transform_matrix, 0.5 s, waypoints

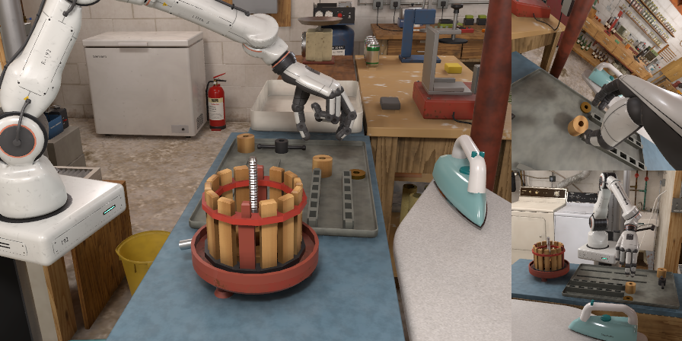R 636 421 122, 9 1 -100, 97 22 9, 64, tips 21 24 177, 34 109 178, 9 110 178, -14 58 93, -31 56 85. Base. Camera 941 -816 538, -34 86 -38, 93 36 -2
matrix: -0.221 0.971 0.086 0.636 0.975 0.221 0.013 0.421 -0.007 0.087 -0.996 0.122; gripper: 0.064; thumb: 0.021 0.024 0.177; index: 0.034 0.109 0.178; middle: 0.009 0.110 0.178; ring: -0.014 0.058 0.093; little: -0.031 0.056 0.085
base: 0.000 0.000 0.000

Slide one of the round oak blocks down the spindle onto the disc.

matrix: -0.218 0.972 0.084 0.636 0.976 0.217 0.021 0.424 0.002 0.086 -0.996 0.048; thumb: 0.021 0.024 0.176; index: 0.034 0.108 0.178; middle: 0.009 0.109 0.178; little: -0.030 0.056 0.085
